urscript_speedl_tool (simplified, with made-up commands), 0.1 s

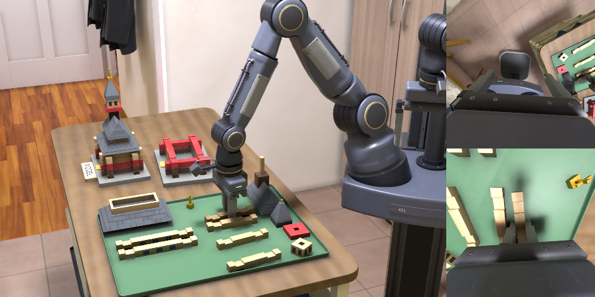R 5 821 1377, 0 100 0, -41 0 91, 18. L 409 519 1145, 0 100 0, -97 0 25, 110. Base. Camera 838, -1 42 91, 100 1 0

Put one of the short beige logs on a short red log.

right: speedl(in_tool([0.002, 0.002, -0.036, 0.00, 0.00, 0.00]), a=5)
right: rq_move(237)
left: speedl(in_tool([0.000, 0.000, 0.000, 0.00, 0.00, 0.00]), a=5)
left: rq_move(0)
set_base([0.000, 0.000, 0.00])
